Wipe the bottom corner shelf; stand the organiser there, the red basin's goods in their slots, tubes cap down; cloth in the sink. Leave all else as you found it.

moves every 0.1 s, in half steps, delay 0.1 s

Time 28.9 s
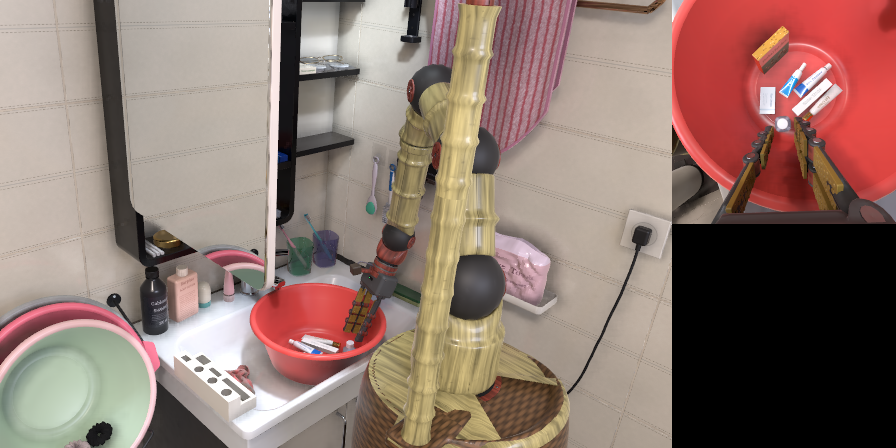C523 R531720583468594486461501592033e557556557

R490522490502512501500
R492518494
R494512494
R496506495
R499502497
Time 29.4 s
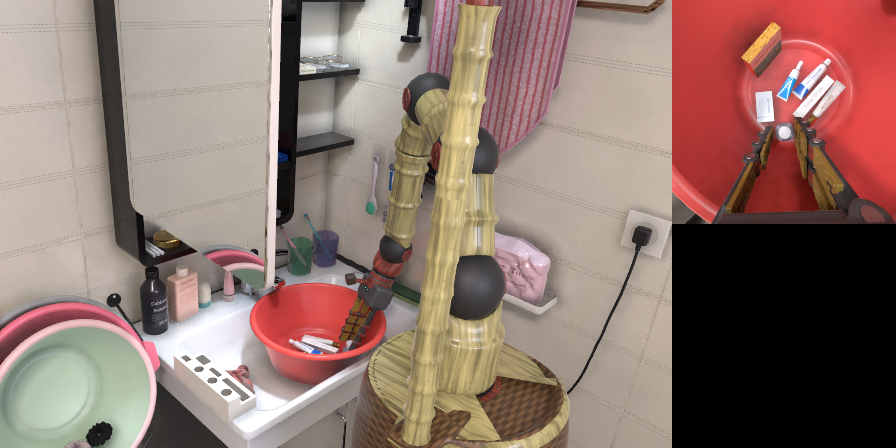C523 R528726581467594489469500595033e555560558

hold
R501496498
R501496498500500500480
hold
hold
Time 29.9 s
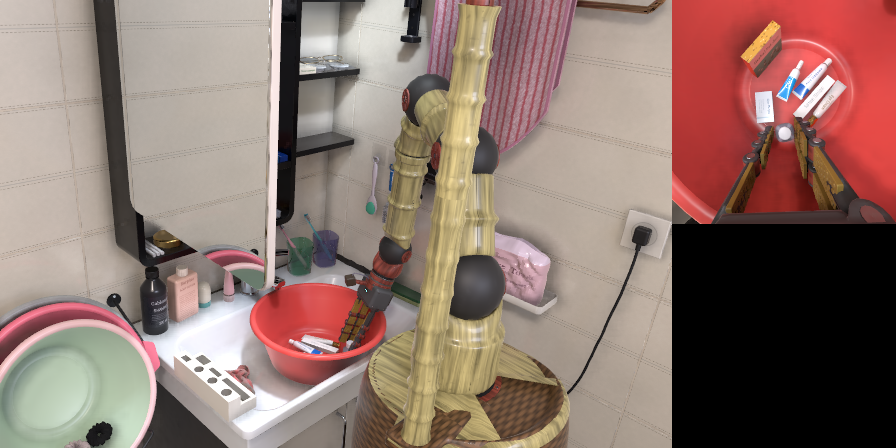C523 R528727581467594489469500595033e555561558

R499496497
hold
hold
hold
hold
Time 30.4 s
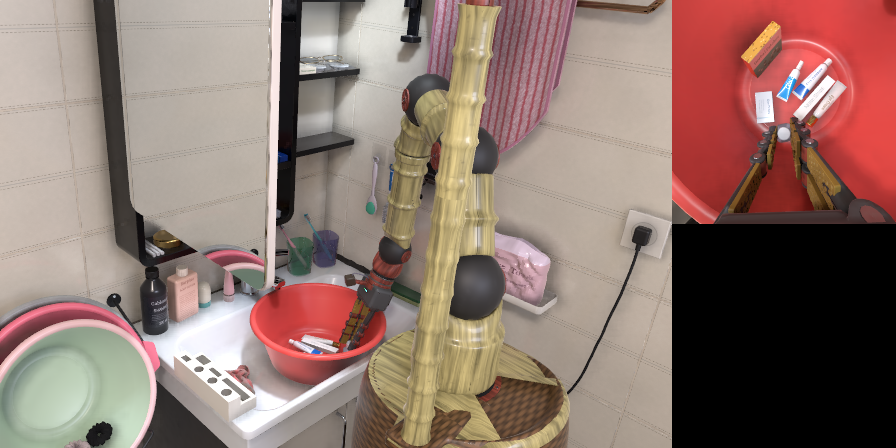C523 R528727581467594489469500595020e555561558

R501494498501500498492
R501474498
R499454497500500500500
R500464496
R500486496
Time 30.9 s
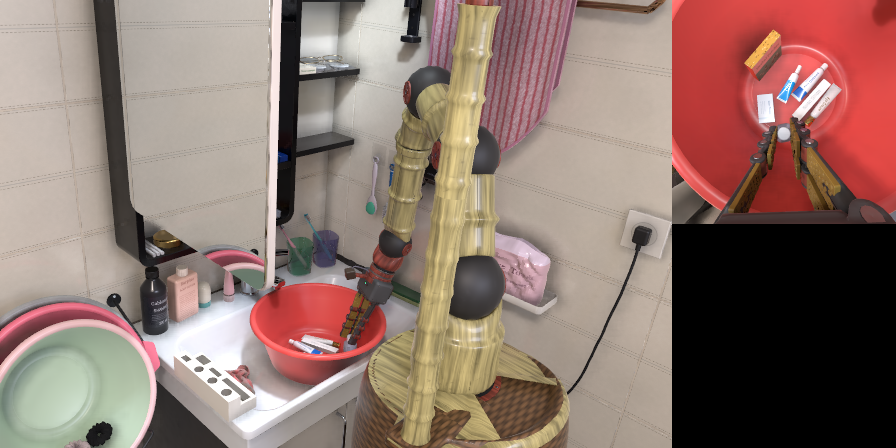C523 R528721581468594490469500595020e555556556

hold
hold
hold
hold
hold
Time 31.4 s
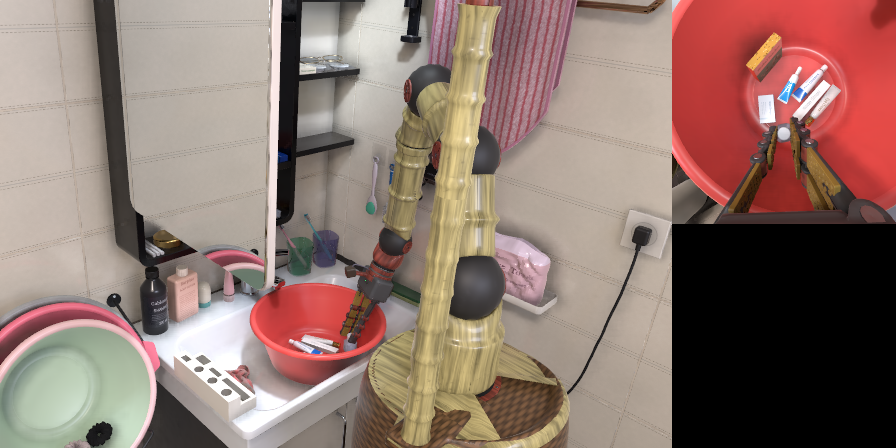C523 R528721581468594489469500595020e555555555

R501496498
hold
hold
hold
R494474494
R482450491
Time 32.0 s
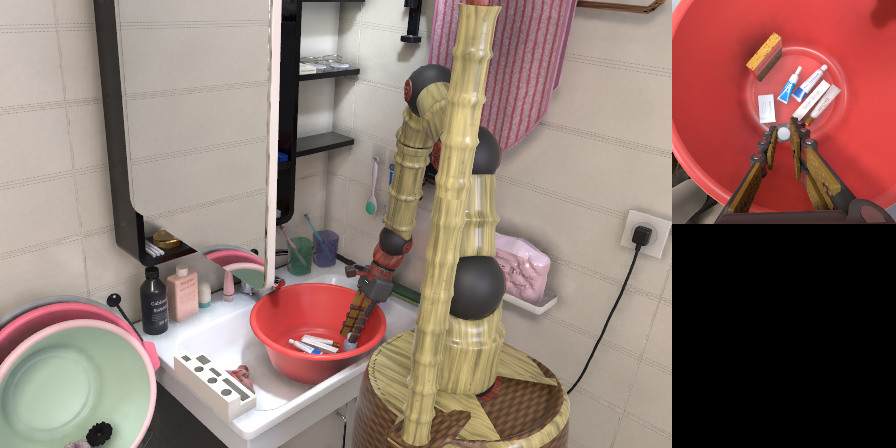C523 R528720581468594489469501595020e555555555

R464430483500498500500
R445420471500496500500
R429420464500494500500
R418428458499492502500
R413434456499492502500
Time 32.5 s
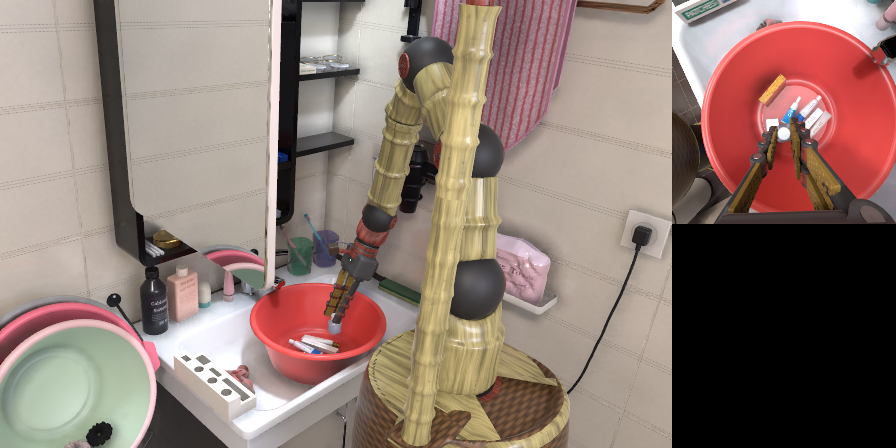C523 R514701575469594489467499594020e550541542

R411436455497492501500
R408442451497492501500
R407452448498492504500
R407462446498494504500
R407468441499494502500
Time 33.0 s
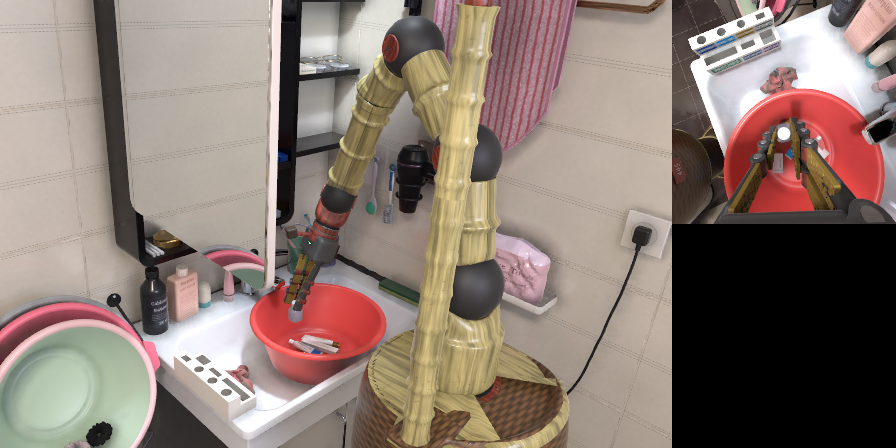C523 R489686563469594487460500592019e540531526

R404478437499494502500
R402484436498494504500
R402488436498494504500
R402488436498494504500
R408494439499494502500
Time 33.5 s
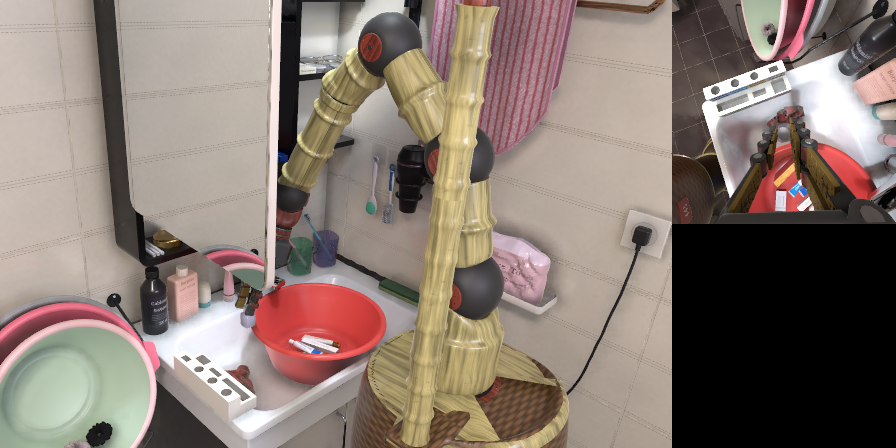C523 R462682546470594485455500589019e529530517

R418504445499494502500
R434522458498496504500
R451540469
R466550479
R475546487499500502500
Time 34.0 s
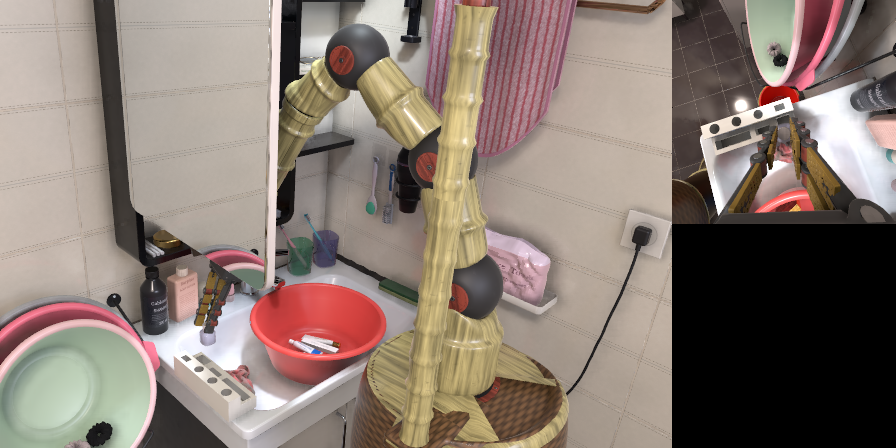C523 R442688534471594484452500588019e515535513

R489536492
R496522495
R498508499
hold
hold
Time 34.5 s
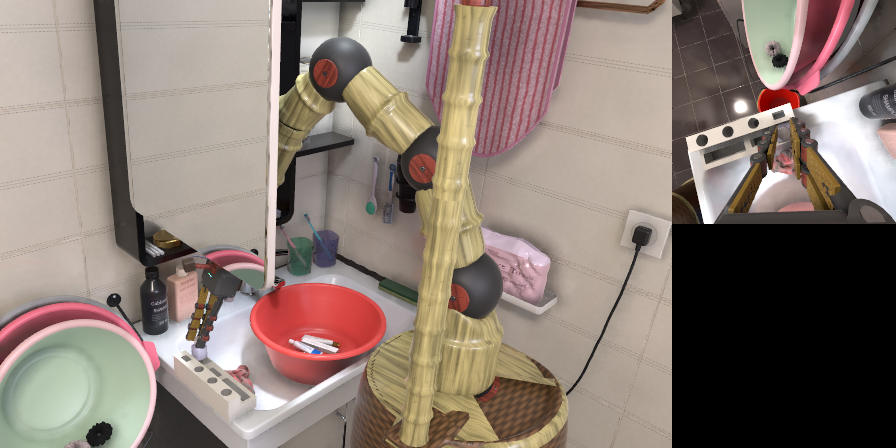C523 R439695533470594484452500588019e509541515

hold
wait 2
R506496501
hold
hold
R502498501
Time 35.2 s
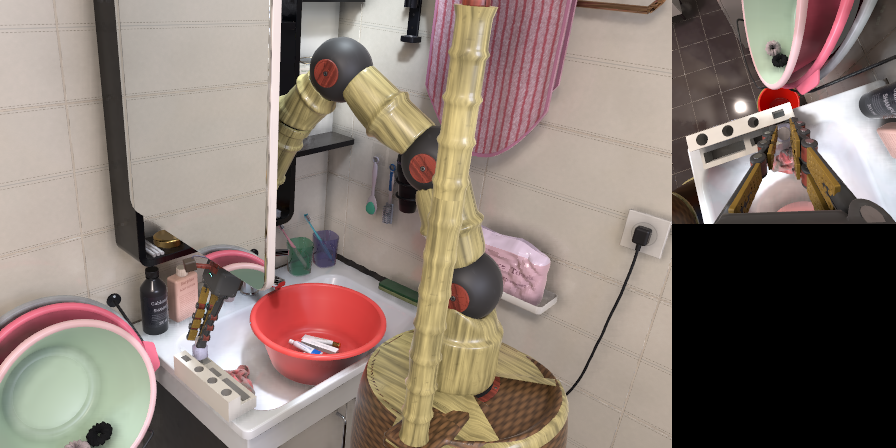C523 R440695533470594484452500588019e509541515

hold
hold
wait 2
R503498499
R503502499
R503504499
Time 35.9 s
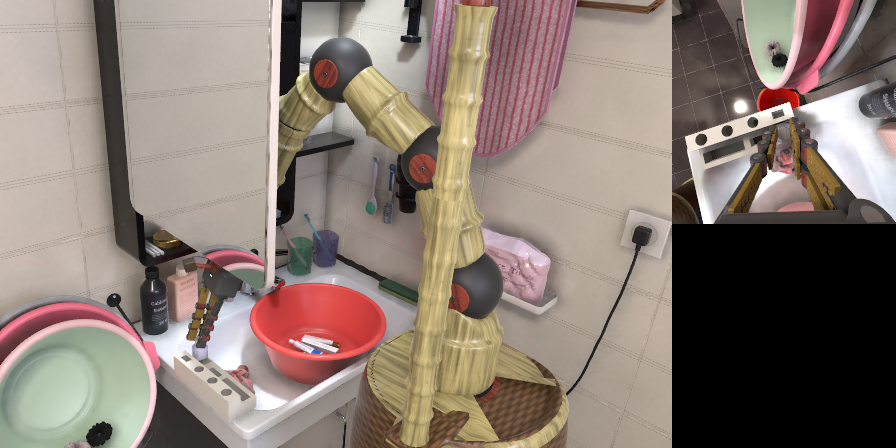C523 R440696533470594484452500588019e509541515

R503504499
R503504499
R503506499
R504508502
R504508502
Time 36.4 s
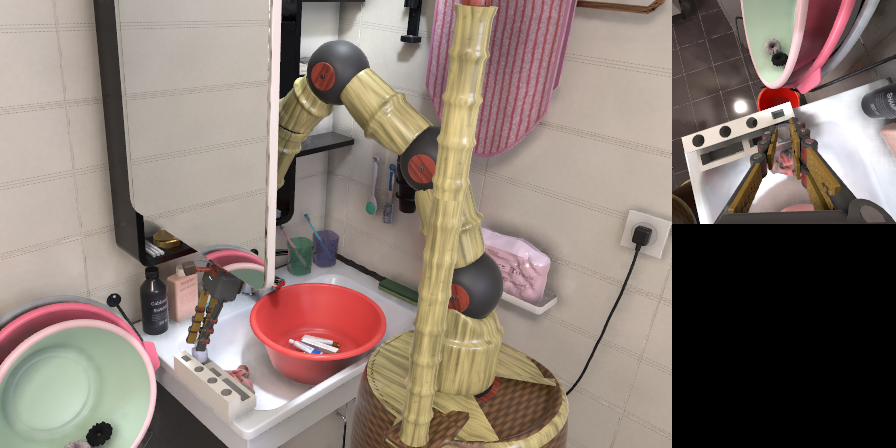C523 R439698533470594483452500588019e508542515

R502508501
R503506499
R503506499
R503506499
R503508499
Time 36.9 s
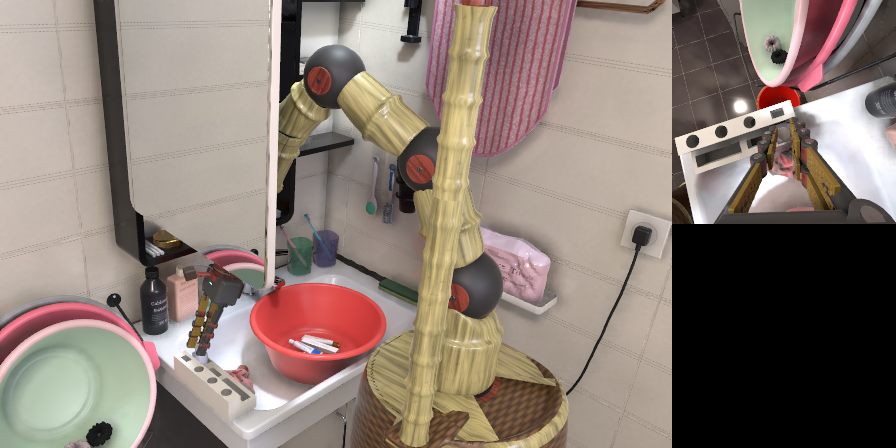C523 R439701533470594484452500588019e506544516

R503508499
R504508500
R504508500
R502508501
R503496499
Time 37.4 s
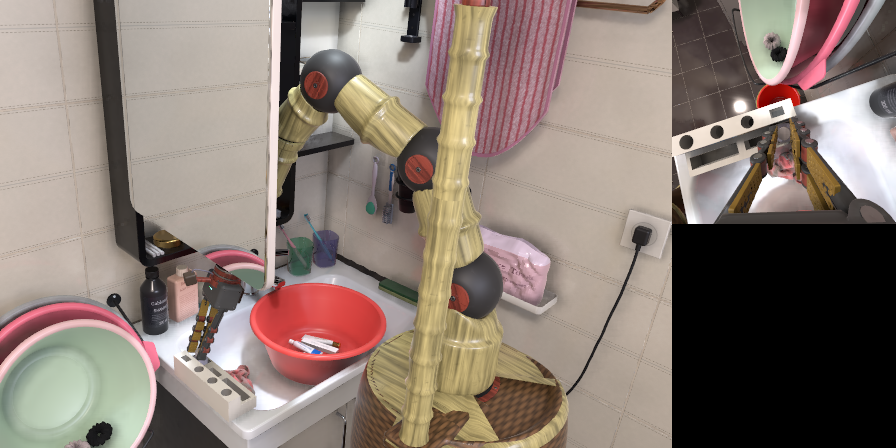C523 R440704533470594484452500588019e505546517

hold
hold
hold
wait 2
R502496501500500500510
hold
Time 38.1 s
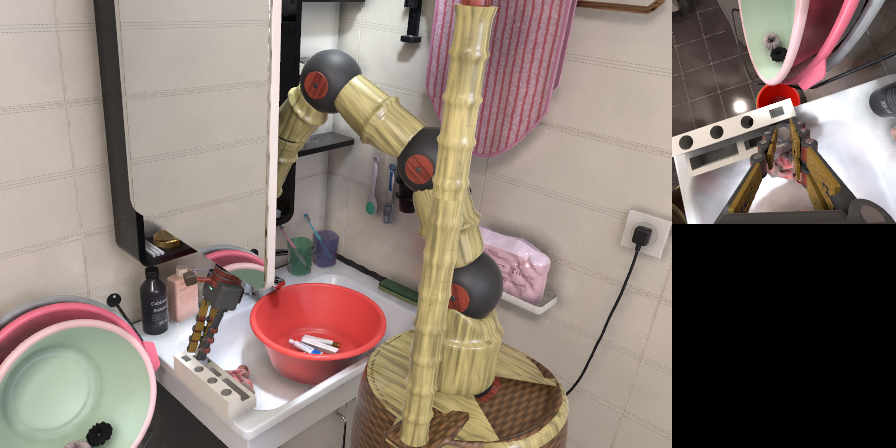C523 R440704533470594484452500588019e505546517

hold
R503498499
hold
hold
hold
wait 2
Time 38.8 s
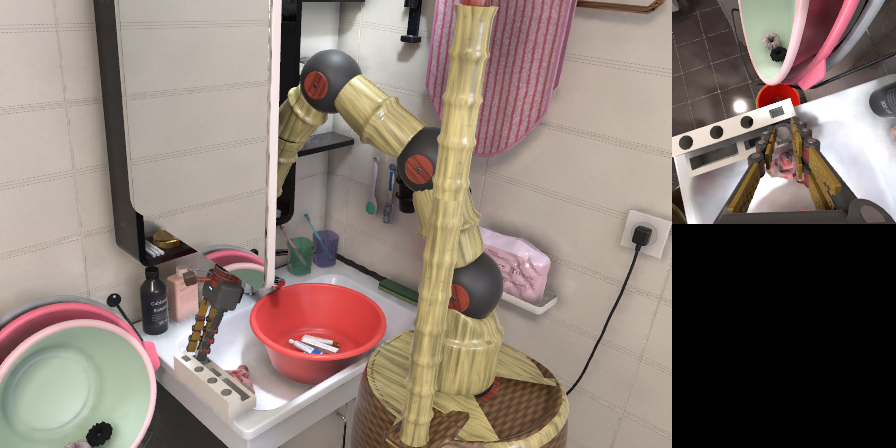C523 R439704533470594484452500588027e505546517

hold
R504494500
R508482502
R512466504
R520448509499498502500
R530440516497496501540
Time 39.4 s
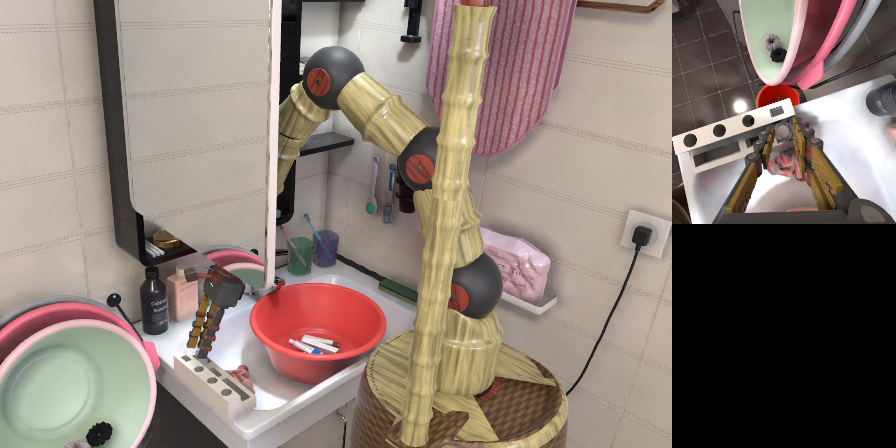C523 R440700534470594484452500588030e507544516

R550450529494490499540
R572470543489482499540
R589484554484476500540
R597490556482474500540
R599494557482474500540
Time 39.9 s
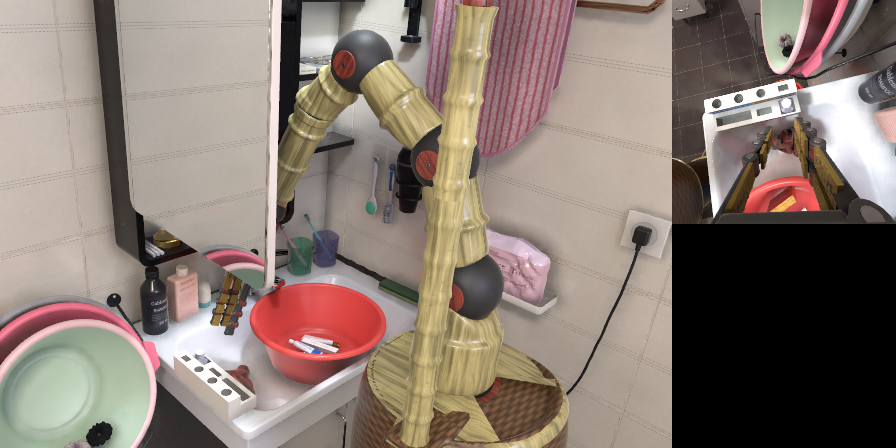C523 R455690542472592473441506581038e519538522

R599496557483474502540
R594504557483474507539
R590516557484472509500
R584532559484470514500
R577544559485470519500
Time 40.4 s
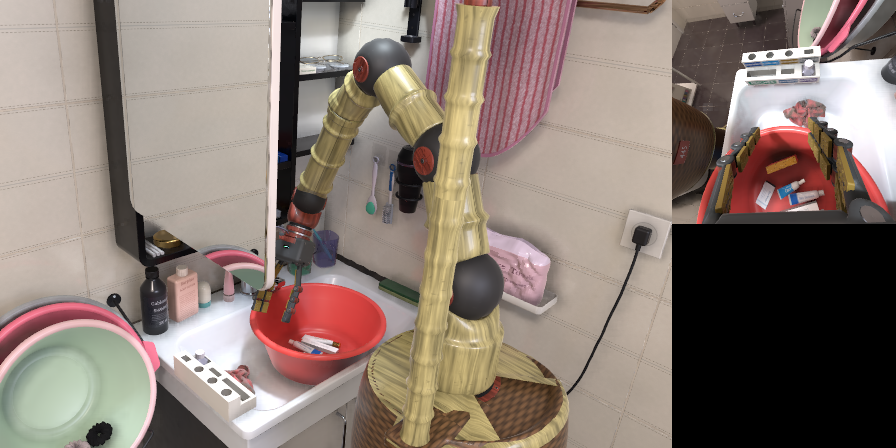C523 R481691557476584452423513563082e529544541

R570556556486472522500
R560564548489476521500
R540570531492480519500
R520572513495488513500
R503568495499494506500
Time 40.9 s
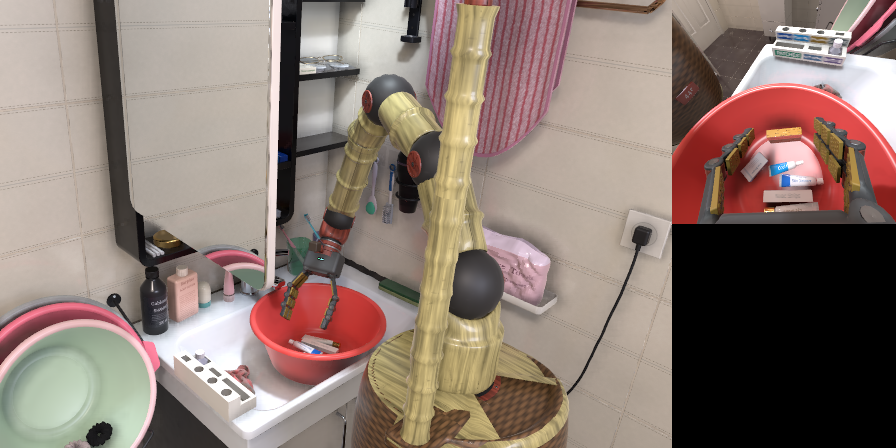C523 R497706571473572437409502541094e535565563

R491560484
R490542485
R494526490
R498512495
hold
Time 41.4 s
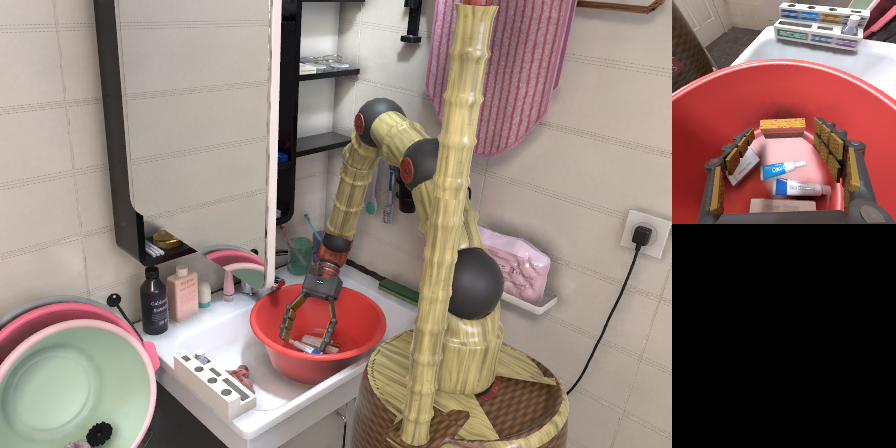C523 R497721569473571435408500539094e532577569

hold
R499496497
hold
R497496496
R497496496
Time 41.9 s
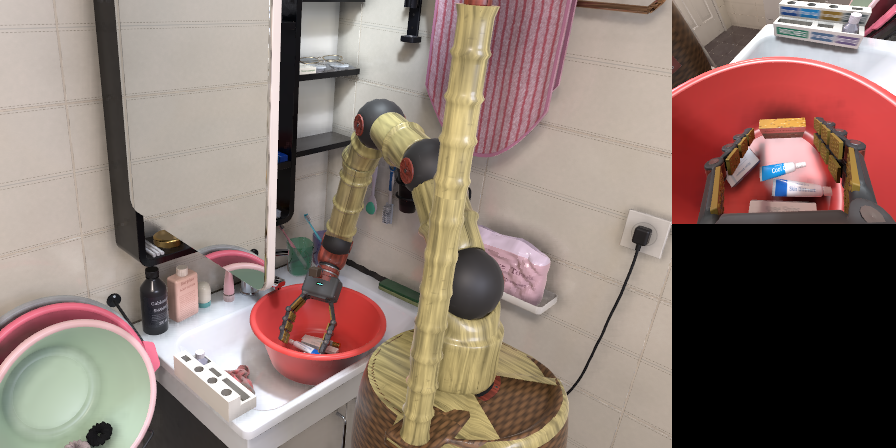C523 R496721569473571435408500539094e532577569

R498496495
hold
hold
R501504494
R504510488503500499500
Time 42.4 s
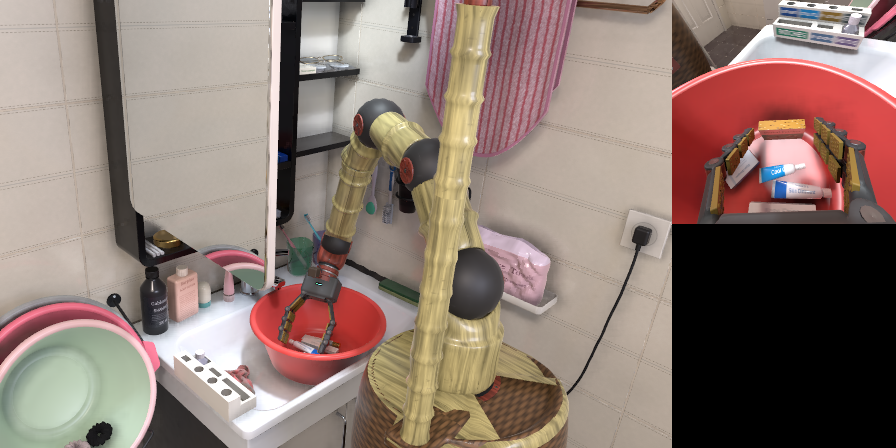C523 R496721568473571435408500539094e532577569

R502514483
R497514480
R494514481
R494512486
R497508489
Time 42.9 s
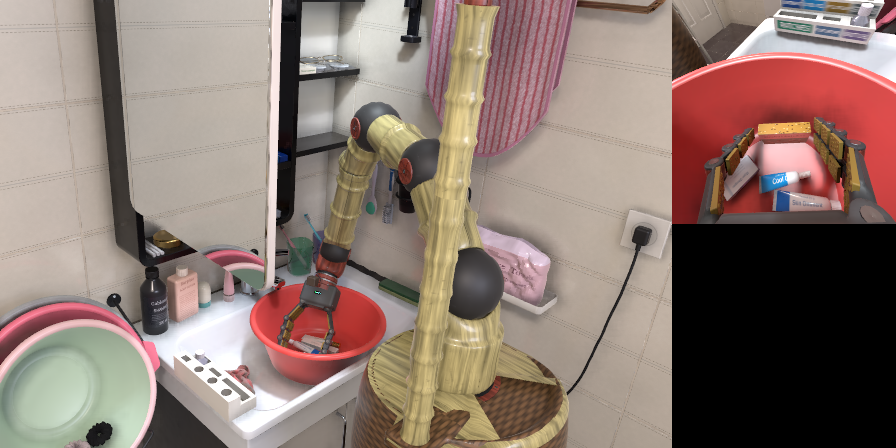C523 R495726564473572436408500539094e530579568

R499504493
R500500496
hold
R499496497500500500480
hold
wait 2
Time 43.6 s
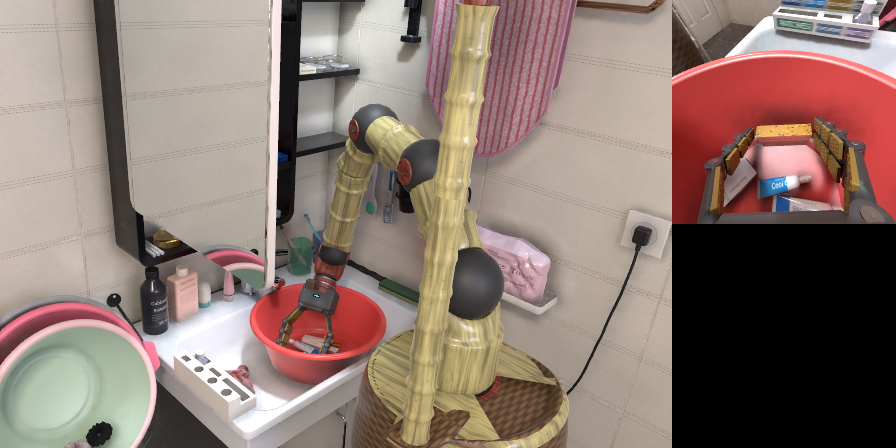C523 R495727563473572436408500539094e530580568

hold
hold
hold
hold
R501494498
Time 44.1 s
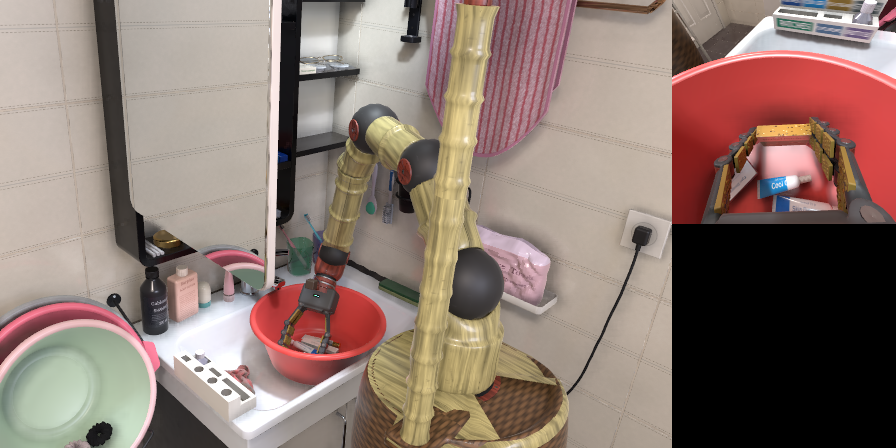C523 R495727563473572436408500539081e530580568

R501474498
R501454498
R501462498
hold
hold
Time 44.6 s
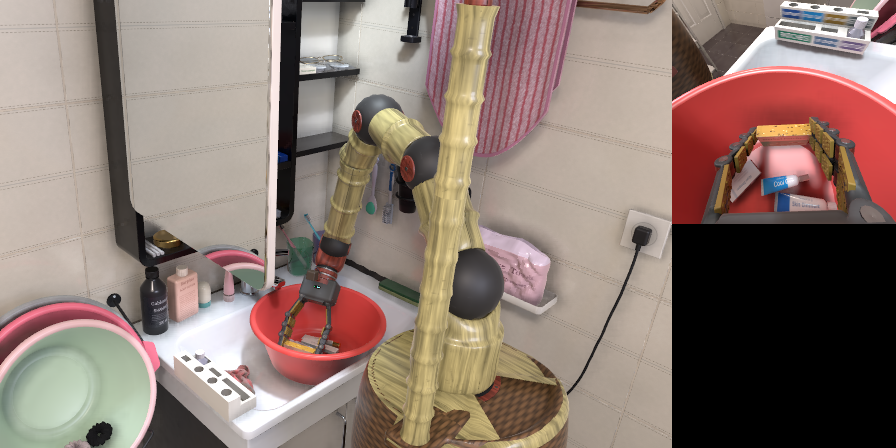C523 R495720563473572436408500539080e531574566

hold
hold
hold
hold
hold
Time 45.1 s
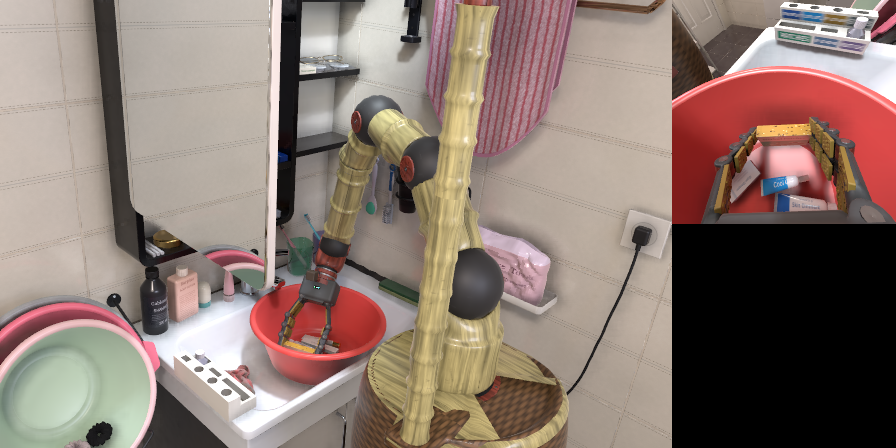C523 R495721563473572436408500539080e531575566

hold
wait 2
R508474502
R512446504
R510416498503506499500
R502396488504512497500
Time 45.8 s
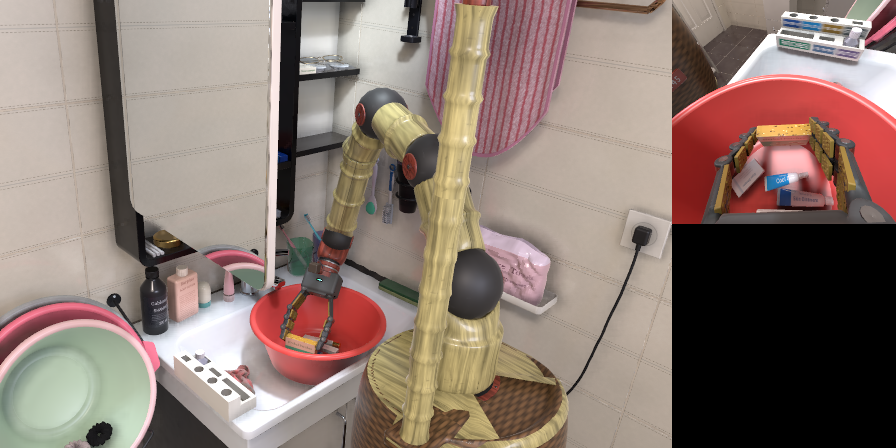C523 R496714564473572437408500540080e532570565

R491386475505518496500
R478390461503522495500
R467412444502522496500
R458434430501518498500
R451458413503516499500
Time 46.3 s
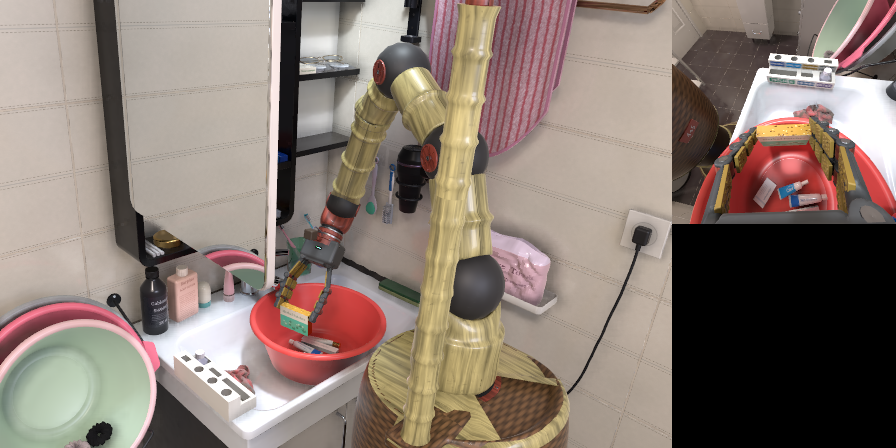C523 R491687554465576446417501556080e538545545

R445474400502516501500
R441484394500514500500
R441488394500514500500
R443492399501514503500
R448500406501512503500
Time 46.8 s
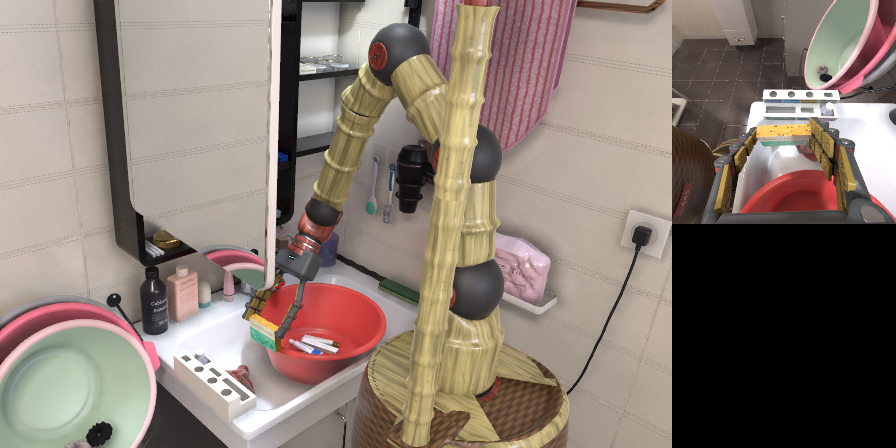C523 R475682528459578453426501567080e534534524

R457520427499508502500
R465538447e451528499
R474550468499502502500e447536515
R481550481
R489536487
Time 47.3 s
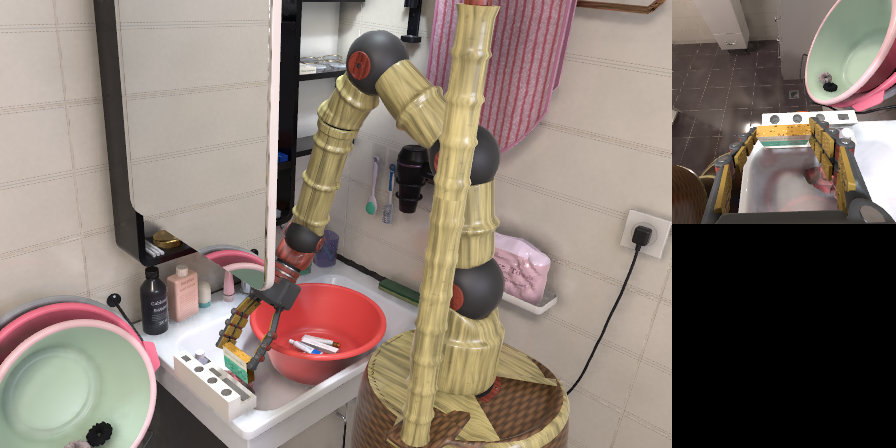C523 R464691512457578456429501570080e524537518

R496520491
R500508496
hold
hold
hold
hold
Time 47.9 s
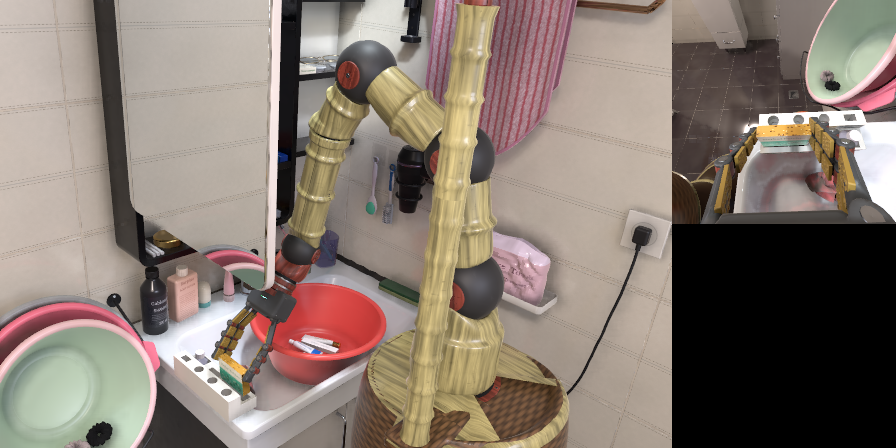C523 R462696511456578456429500571080e520542519

hold
R504496502
hold
R504496500
hold
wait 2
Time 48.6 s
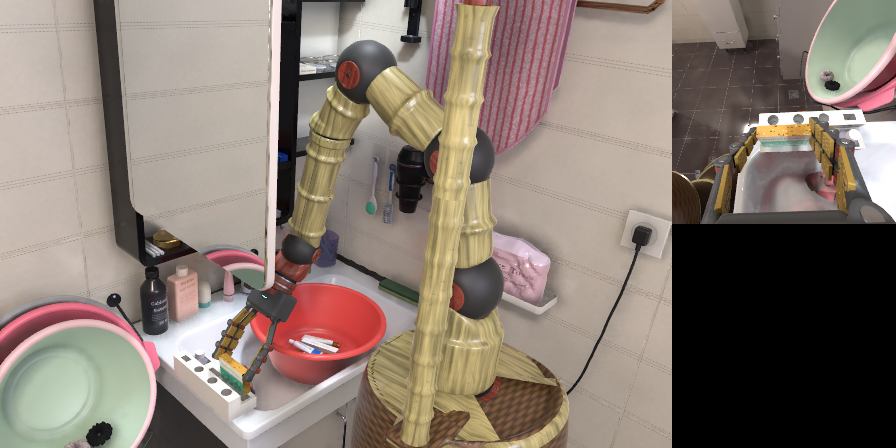C523 R463696511456578456429500571080e520542519

R503500499499500502500
R501502498
R501502498
R503500499
R503502499
R503502499
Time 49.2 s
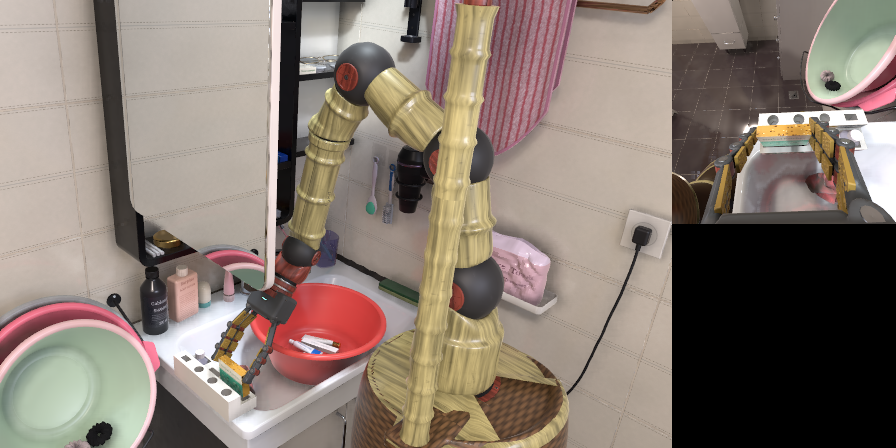C523 R462697511456578456429500571080e519543520

R503502499
R503502499
hold
R502502501
R504504502496500503500
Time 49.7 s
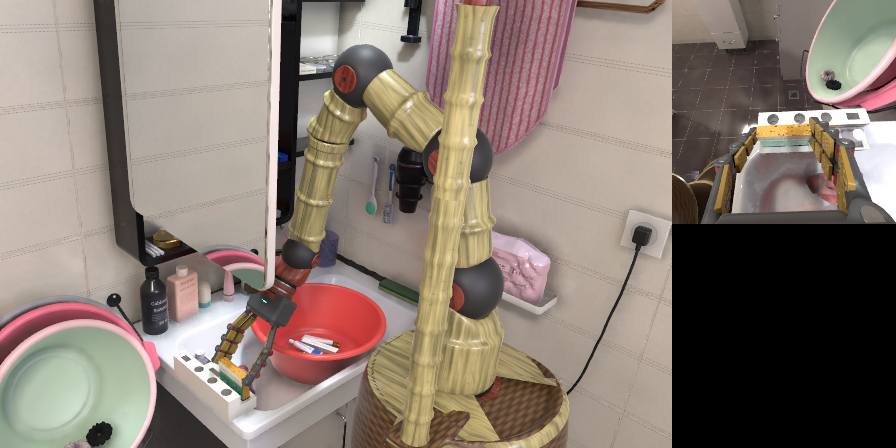C523 R462698510456578456429500571080e518544520

R505506503494500506500
R507506504494502506500
R505506503494502506500
R505506503494500506500
R504508502
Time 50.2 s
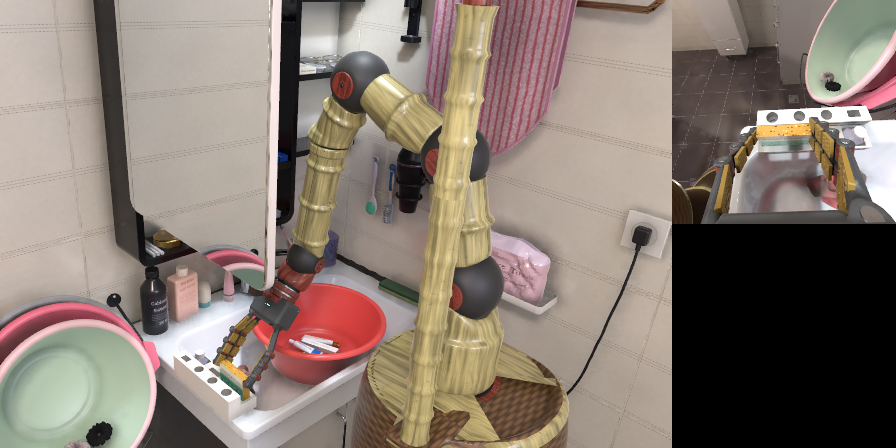C523 R463700511452574453430500571080e518548524

R504508500497500501500
R503508499499500502500
R503506499
R504506500
R504506502
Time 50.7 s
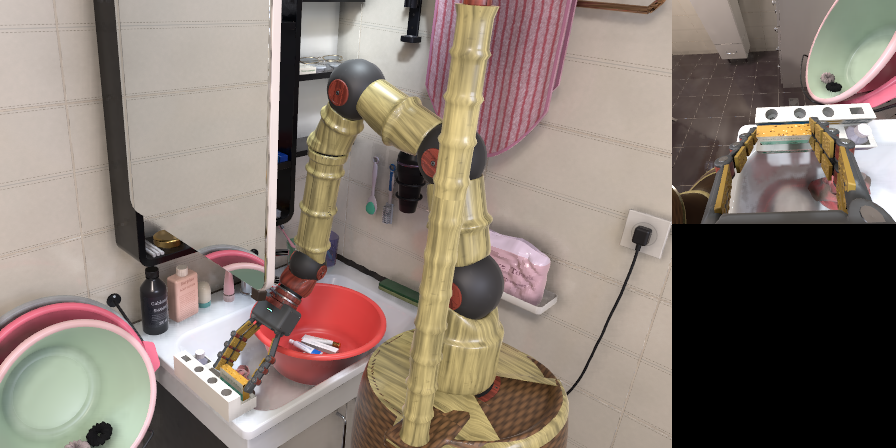C523 R463703511451572451429500571080e517551527

R502506501
R503504499
R503496499
hold
hold
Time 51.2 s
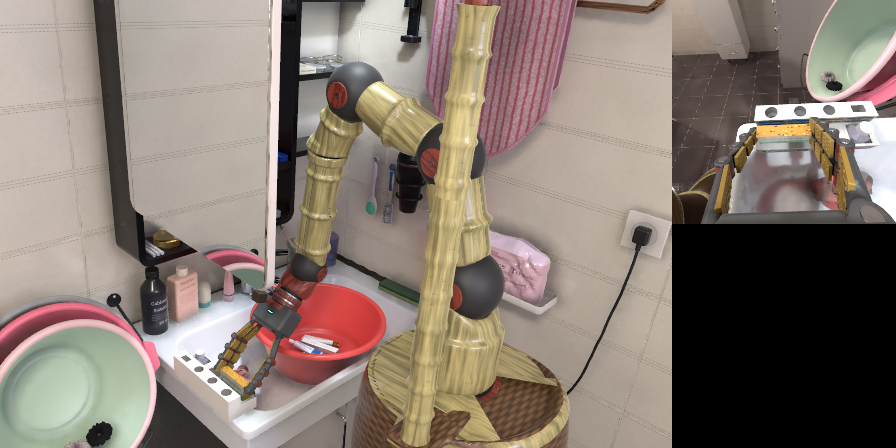C523 R463704511451572451430500571080e516553528

hold
hold
hold
R503498499500500500510
hold
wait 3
